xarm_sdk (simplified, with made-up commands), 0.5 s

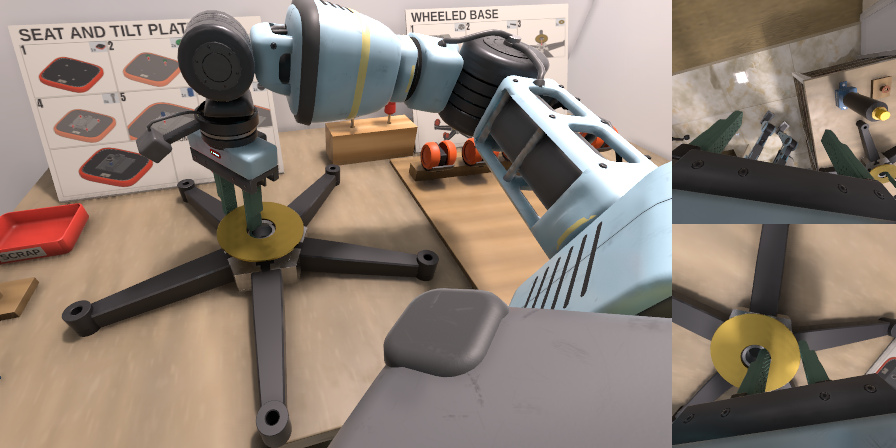R 538 -270 73, 9 3 -100, 100 3 9, 40. L 502 265 275, 0 0 -100, 44 -90 1, 110. Base. Head -52 40. Camera 206 -67 361, 47 -60 -65, -79 -62 0
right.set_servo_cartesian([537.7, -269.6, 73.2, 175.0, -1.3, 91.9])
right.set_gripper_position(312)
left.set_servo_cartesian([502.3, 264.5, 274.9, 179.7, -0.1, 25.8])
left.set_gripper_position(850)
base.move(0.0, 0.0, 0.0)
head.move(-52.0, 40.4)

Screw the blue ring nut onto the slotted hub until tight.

right.set_gripper_position(559)
left.set_servo_cartesian([502.4, 264.4, 274.8, 179.7, -0.1, 25.8])
